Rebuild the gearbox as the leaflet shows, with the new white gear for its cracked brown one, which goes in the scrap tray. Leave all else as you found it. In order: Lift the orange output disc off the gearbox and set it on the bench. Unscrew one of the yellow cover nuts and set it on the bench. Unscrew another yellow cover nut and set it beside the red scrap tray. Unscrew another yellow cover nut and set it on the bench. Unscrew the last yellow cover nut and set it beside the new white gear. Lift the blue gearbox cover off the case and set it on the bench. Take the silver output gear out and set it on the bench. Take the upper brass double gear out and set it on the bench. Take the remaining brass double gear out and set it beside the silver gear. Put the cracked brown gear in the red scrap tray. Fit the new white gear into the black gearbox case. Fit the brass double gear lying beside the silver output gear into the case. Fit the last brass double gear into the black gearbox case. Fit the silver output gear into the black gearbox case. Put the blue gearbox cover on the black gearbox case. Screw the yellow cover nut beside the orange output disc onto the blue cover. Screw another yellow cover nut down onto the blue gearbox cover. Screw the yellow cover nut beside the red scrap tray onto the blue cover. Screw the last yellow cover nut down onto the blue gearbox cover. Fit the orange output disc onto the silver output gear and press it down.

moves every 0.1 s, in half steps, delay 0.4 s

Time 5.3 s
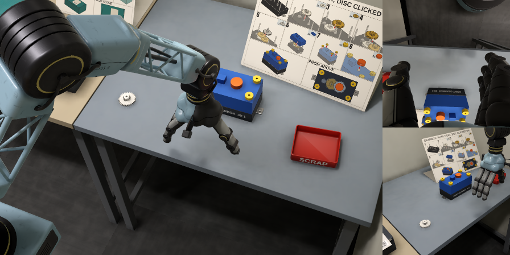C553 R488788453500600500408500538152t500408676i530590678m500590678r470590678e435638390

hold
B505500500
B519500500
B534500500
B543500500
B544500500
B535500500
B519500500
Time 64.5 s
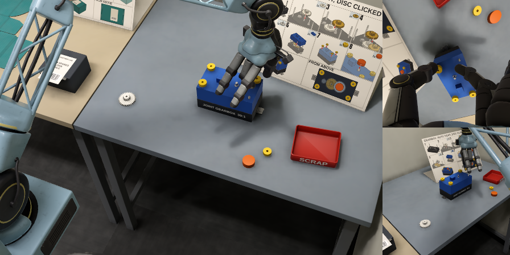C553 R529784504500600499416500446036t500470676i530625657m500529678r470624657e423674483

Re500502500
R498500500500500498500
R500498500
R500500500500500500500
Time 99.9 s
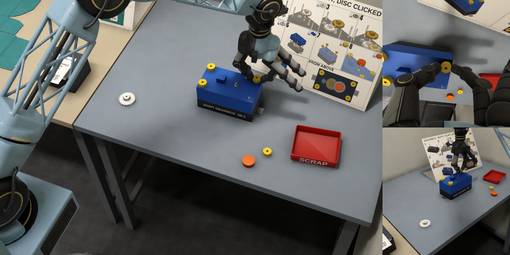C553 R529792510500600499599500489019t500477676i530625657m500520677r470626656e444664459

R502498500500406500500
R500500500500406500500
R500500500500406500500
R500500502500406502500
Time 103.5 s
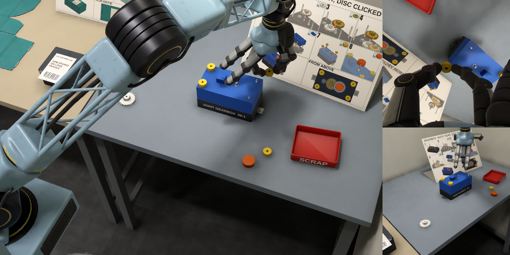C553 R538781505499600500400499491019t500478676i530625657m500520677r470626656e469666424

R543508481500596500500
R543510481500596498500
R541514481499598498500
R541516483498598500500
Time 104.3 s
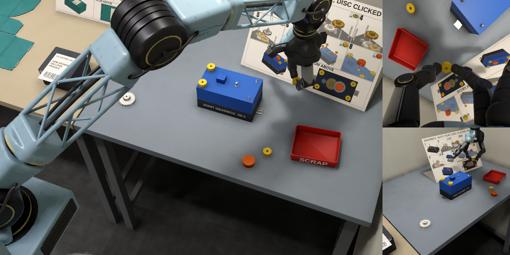C553 R558783497500600500489500599019t500478676i530625657m500520677r470626656e469674436

R530530486500592498500
R527534488500592500500
R525536489500592500500
R518542492498592500500
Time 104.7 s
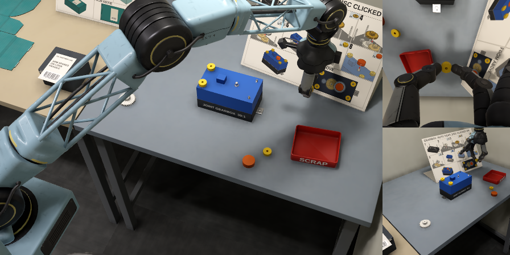C553 R567788493500600500558500582019t500478676i530625657m500520677r470626656e472681440

R512542494499590498500
R507542497500588498500
R503554497500568498500
R502570499500534498500
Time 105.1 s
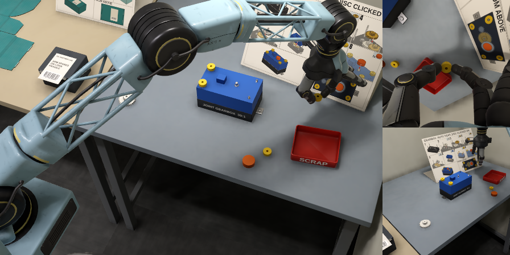C553 R572796490499600500597501526019t500478676i530625657m500520677r470626656e474690445

R500570500
R500550500
R500524500
R500508500
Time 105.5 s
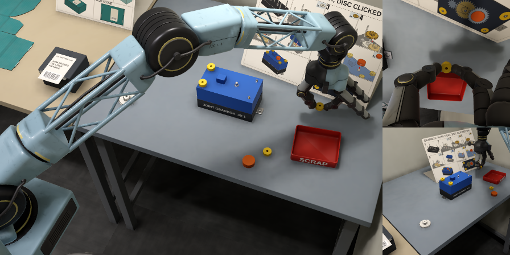C553 R574805490500600500596500473019t500478676i530625657m500520677r470626656e474694448

hold
hold
R500500500500502500500t500505499i500501499m500493498
Rt500501500i500501500m500499500
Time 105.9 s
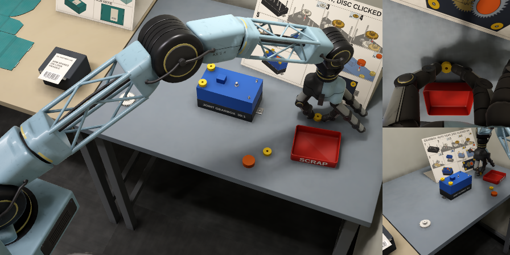C553 R574816490500600500595500470019t500478675i530625657m500520677r470626656e476700450

Rt500499500m500501500
Rt500499500
Rt500498500i500501499m500500499
Rt500498500m500500499
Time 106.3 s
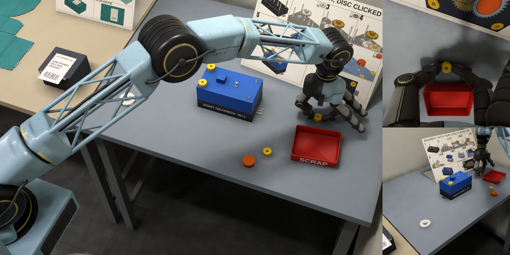C553 R574816490500600500595500469019t500478675i530625657m500521678r470626656e476700449

Rt500494500m500504500
Rt500491500m500507500r500499501
Rt500490500
Rt500491500m500503500
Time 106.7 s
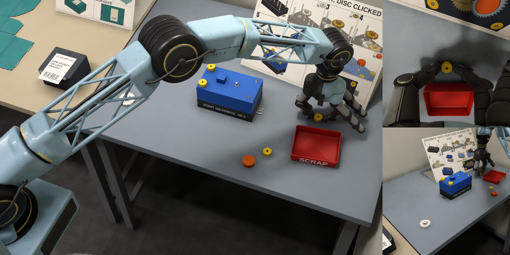C553 R574816490500600500595500469023t500477676i530623658m500523678r470626656e476700449

Rr500499501
hold
R500492500i500502498
R500478500t500500501
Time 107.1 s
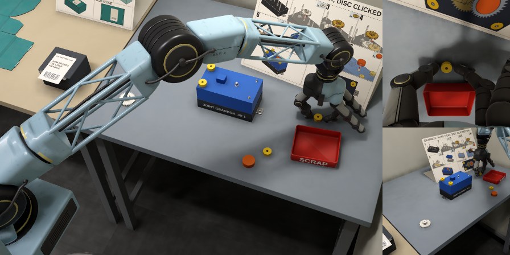C553 R574816490500600500595500469037t500469676i530623659m500529678r470626656e476700450

R493452503500516500500t500503500
R480422508500542500500t500504500i500503497
R459408519500564500500t500504500
R433410530500574500500
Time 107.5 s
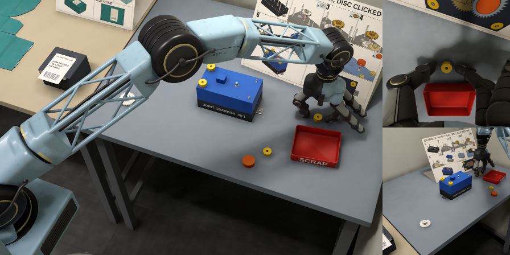C553 R574815490500600500595500469041t500465676i530623659m500529678r470625657e475699449

R415426538500578502500
R402440543500580502500
R395454545500580502500
R391462546498578501500
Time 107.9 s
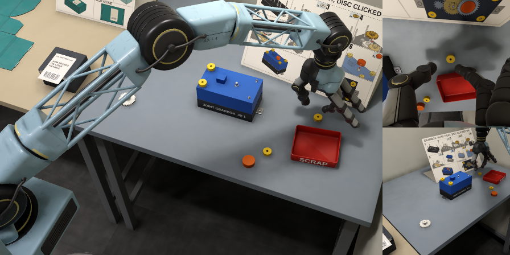C553 R568799492500600500579500439037t500468676i530623659m500529678r470625657e465684453

R390472548498578501500e411450539
R388480550498578501500
R388486550500578502500
R386492549500578502500
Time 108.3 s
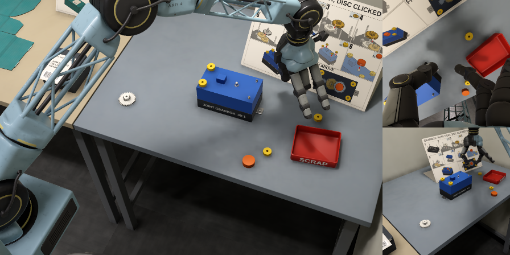C553 R547787501500600501531501405037t500469676i530623659m500529678r470625657e446669462

R386498549498578501500
R388504550498578501500
R395516545500574502500
R411528537500566502500
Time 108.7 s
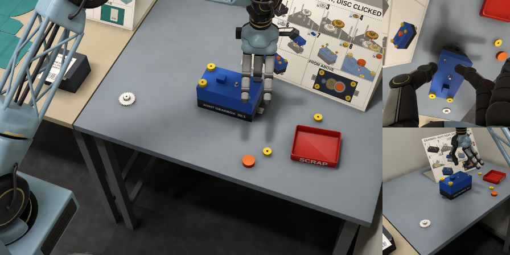C553 R524783511500600501473501404036t500469676i530622659m500529678r470625657e427660469

R441536525498546501500
R473544512498522501500e473532537
R495536503e486532532
R502518500e494516515
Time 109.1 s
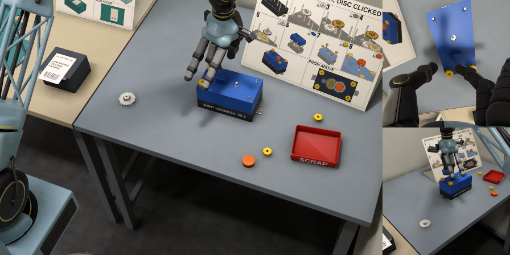C553 R501785521500600501426501433036t500469676i530622659m500529678r470625657e408659477

Re500502502
hold
hold
Rt500506500i500503498m500497501r500502498
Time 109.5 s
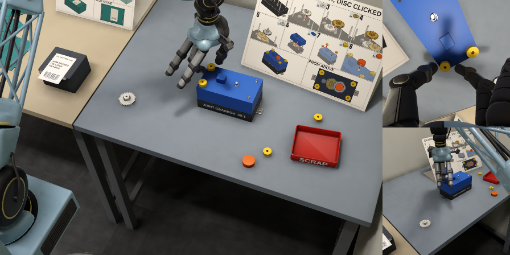C553 R495792524500600500416499446036t500469676i530622659m500529678r470625657e404664483

Rm500493498
Rt500506500m500493498r500502498
Rt500507500i500503497m500493498r500502498
Rt500507500i500502498m500493498
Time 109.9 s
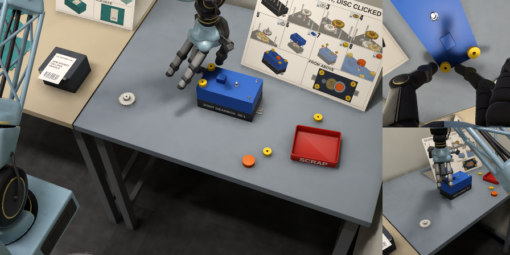C553 R495792523500600500416500445035t500470676i530623659m500528678r470625657e405664483

Rm500493497
Rt500507499m500493497
Rt500509499
Rt500510497
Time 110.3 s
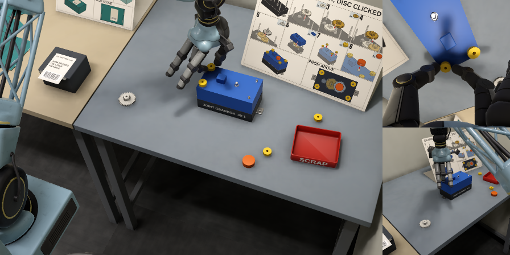C553 R495792524500600500416500445022t500476676i530626656m500521676r470625656e405664483

Rt500511496m500494498
Rt500512495
hold
R497502497500492500500t500512495
R497502497500460500500
R497502497500426500500
R499500498500408500500
R499500498500404500500
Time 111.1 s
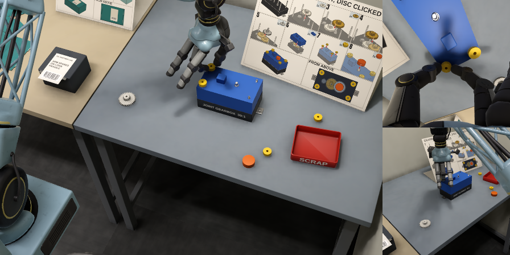C553 R496792524500600500417500444019t500478676i530626655m500520675r470626656e405664483

R499502498500404502500
R499502498500404502500
R499502496500404500500
R501500496500402500500
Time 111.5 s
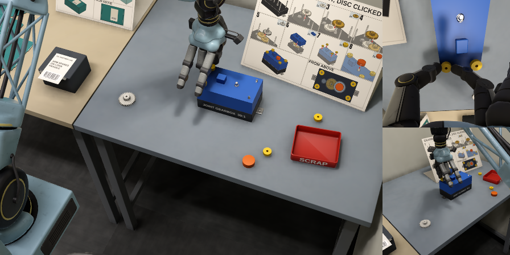C553 R496792524500600500465500406019t500478676i530626655m500520675r470626656e410660477

R501500496500402500500
R501502496500402500500
R501500496500400500500
R503502497500400500500
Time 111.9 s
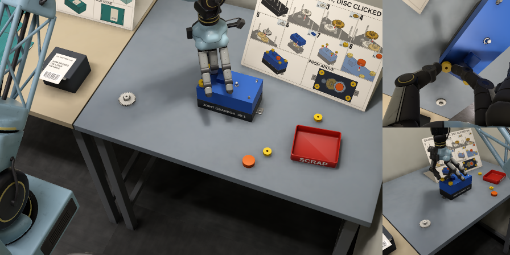C553 R496792524500600500535500406019t500479676i530626655m500520675r470626656e417657471

R503502497500400502500
R503500497500400502500
R505502497500400500500
R505502497502402500500
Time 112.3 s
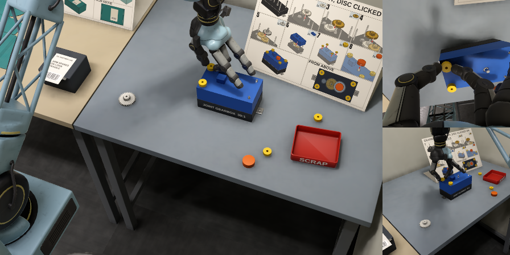C553 R495792524500600500589500454019t500479676i530626655m500520675r470626656e423654465

R504502499500402500500
R504502499500400500500
R504502499500400500500
R504502499500400500500
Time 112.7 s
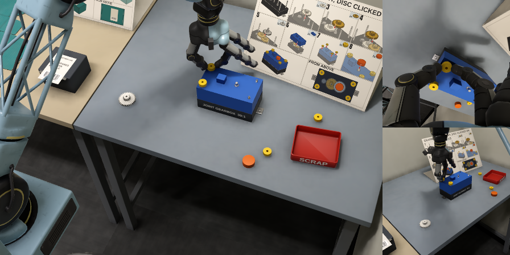C553 R495792524500600500597500525019t500479676i530626655m500521675r470626656e430653459

R504502501500400500500
R504502501500400502500
R504502501500402502500
R502502500500402500500
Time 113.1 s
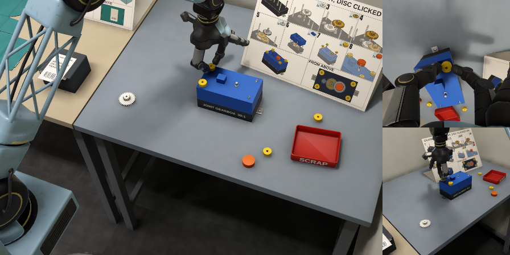C553 R495792524500600500555500584019t500479676i530626655m500521675r470626656e436653453

R502502500502400500500t500500501
R501502502500400500500
R500502502500400500500e540514468
R500502500500400500500
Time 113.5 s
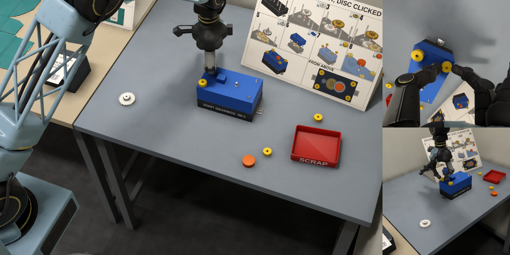C553 R495792524500600500485500599019t500479676i530626655m500521675r470626656e443654447

R500502498500400502500t500504498
R500504498500402502500t500507497
R500504498500404500500
R500502498500404500500t500503499
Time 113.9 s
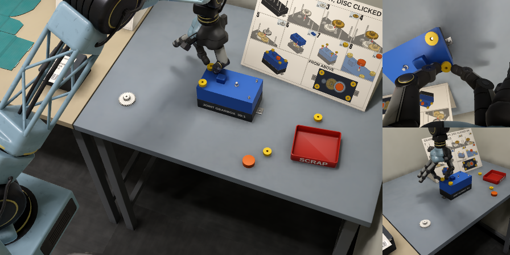C553 R495792524500600500422500562020t500477677i530626655m500520675r470626656e451656440

R500502500500404500500t500504499
R500504500500404502500t500505499
R500504498500404502500t500507498
R500502498500406500500t500509497
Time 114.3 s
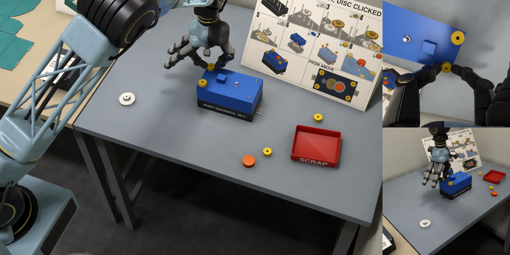C553 R495792524500600500400500496019t500478676i530626655m500520675r470626656e458659434

R499502498500424500500t500511496
R499504498500458500500
hold
hold
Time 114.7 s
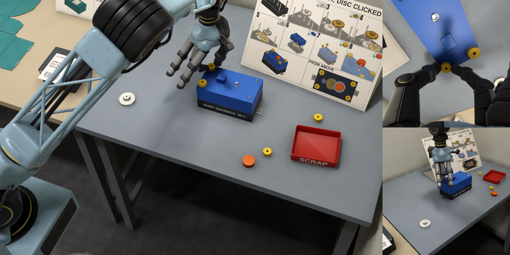C553 R495792524500600500427500432019t500477676i530626655m500520675r470626656e465664429

R499504498500488502500t500502500m500495499
R499504498500474502500t500501500m500498500r500501499
R499502498500474500500t500500499m500501500r500501500
R499502498500490500500t500500499
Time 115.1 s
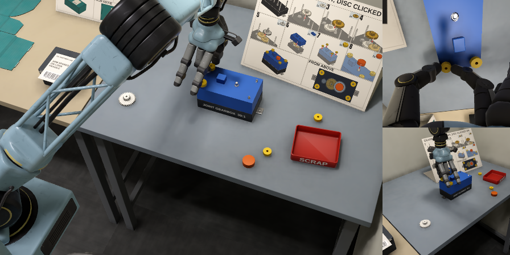C553 R496792524500600500441500420019t500478676i530626655m500520675r470626656e466665427

R499502498500530500500m500501500
R498502500500572500500t500500499m500502500e482486516
R498500501500592500500t500498500m500503500
R500500500500596500500
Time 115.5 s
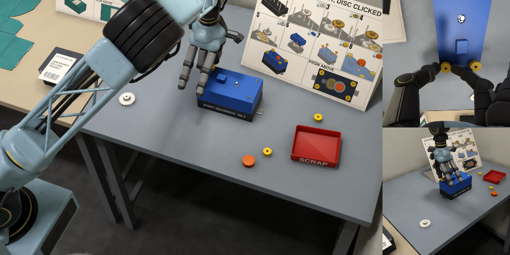C553 R495792524500600500452500412022t500476676i530626655m500520675r470625656e468666426

R500498500500594500500m500501500r500500501
R500498502500594500500t500498500m500501501
R500498502500594500500t500497500i500499501m500502502r500499501
R500494500500596500500
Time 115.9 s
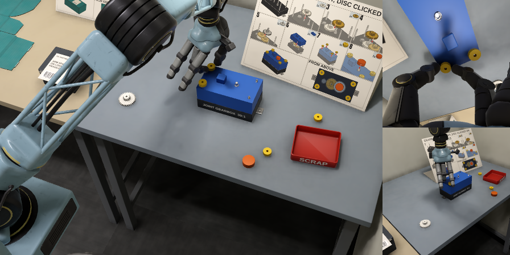C553 R495792524500600500411500455026t500474676i530626655m500523675r470626656e462662430

R500488500500598500500m500502502
R500488502500596500500i500499501m500502501
R500494502498594500500
R502498500498594500500
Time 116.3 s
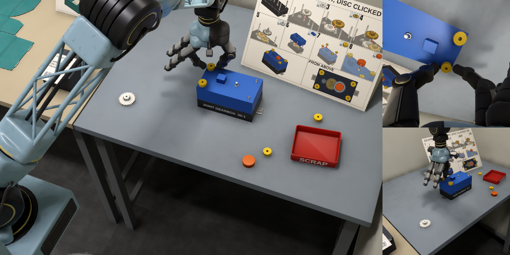C553 R495792524500600500403500525030t500472676i530626656m500525677r470624657e455658436

R500498500500596500500
R500500500500598500500
R500504500500598500500
R502510500500598498500
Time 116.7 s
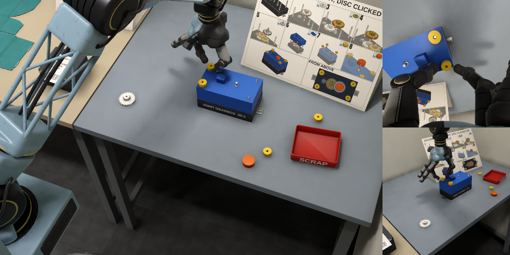C553 R495790524500600500443500582032t500471676i530625657m500526678r470623658e448654442

R502510500500598498500
R500506500500598500500
R500502500500598500500
R500500498500598500500e474500525
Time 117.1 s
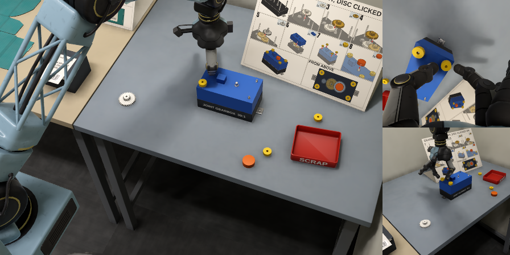C553 R496791524500600500514500599033t500471676i530625657m500527678r470623658e441653449

R498500500500598500500
R500500500500598500500
R500500500500598500500
R498496500500598500500
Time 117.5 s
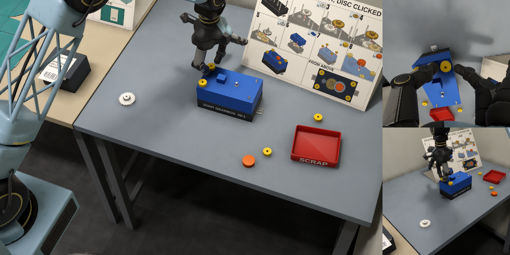C553 R496792524500600500577500564033t500471676i530625657m500527678r470623658e434653455

R499490498500598500500
R498488500498598500500
R500492500498598500500
R500496500500598500500
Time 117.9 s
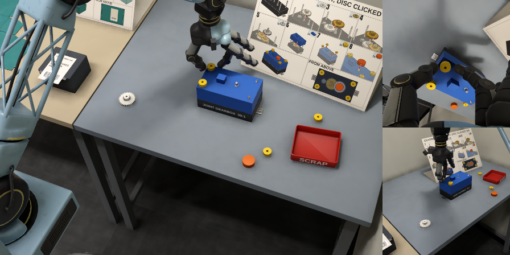C553 R496792524500600500600500495033t500471676i530625657m500527678r470623658e428653461

R500498500500596500500
R498500500500594500500
R498504500498594500500
R498508500498596500500
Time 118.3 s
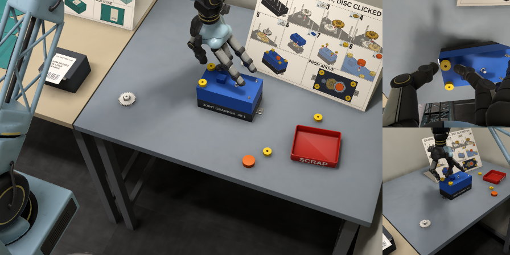C553 R496790524500600500571500429033t500471676i530625657m500527678r470623658e420654466

R500510500500598500500
R500510500500596500500
R500506500498594500500
R498504501498594500500
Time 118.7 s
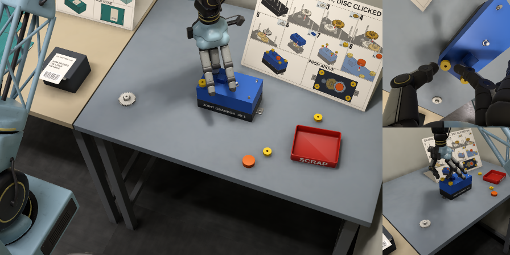C553 R496791523500600500507500400033t500471676i530625657m500527678r470623658e414657473

R498502501500594500500
R500500500500574500500
R500500498500536500500
R500500500
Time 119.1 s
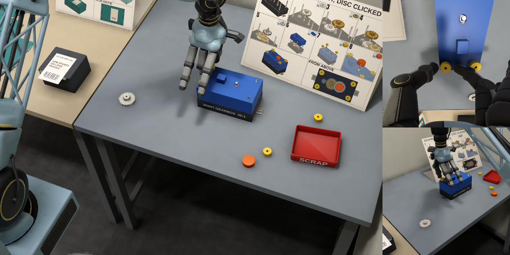C553 R495792524500600500439500421033t500471676i530625657m500527678r470623658e407662480

hold
hold
Rt500507500i500502499m500494499r500503498
Rm500493498
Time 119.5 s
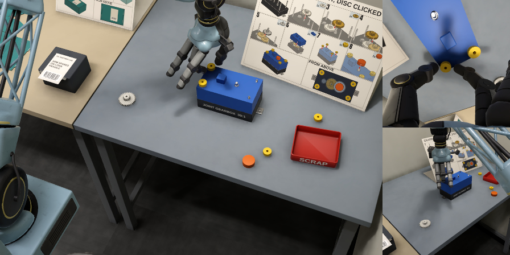C553 R495792524500600500416500446033t500471676i530625657m500527678r470623658e404664483

Rt500507500m500493498
Rt500506500i500502498m500493498r500502498
Rt500508499i500502498m500493498
Rt500509498
Rt500511497i500502498
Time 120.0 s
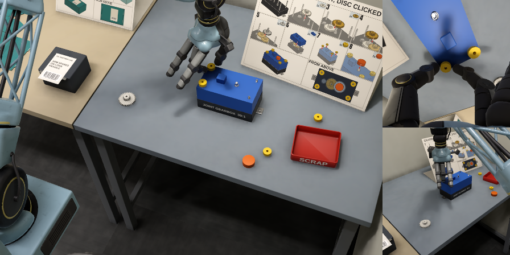C553 R495792524500600500416500445023t500475676i530626656m500522677r470625657e405664483

Rt500512496
Rt500512495
Rt500512495
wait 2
R497500497498460500500
R499500498498422500500
R499500498500406500500
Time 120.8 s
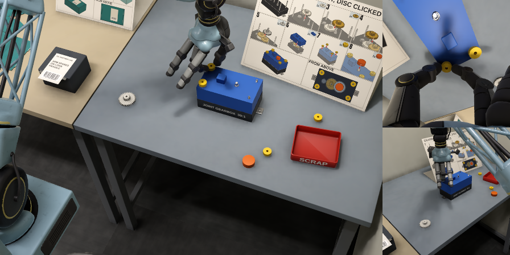C553 R496792524500600500417500445020t500479676i530628654m500521677r470626655e405664483

R499500496500404500500
R499500496500404500500
R499500496500404500500
R501500496500404500500
